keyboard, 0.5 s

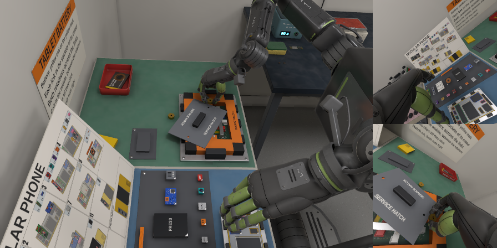R 126 668 752, 1 100 -1, -95 1 31, 12, tips 15 32 124, 24 60 126, 5 59 125, -10 40 60, -21 39 54. L 158 462 245, 0 100 0, 100 0 3, 96, tips 15 12 123, 21 -106 124, 4 -106 125, -13 -107 122, -28 -104 102. Base. Camera 710, 5 73 69, 100 -7 0

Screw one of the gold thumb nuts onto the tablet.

R> q46 x12 ring 0 1 -3 little 0 1 -1
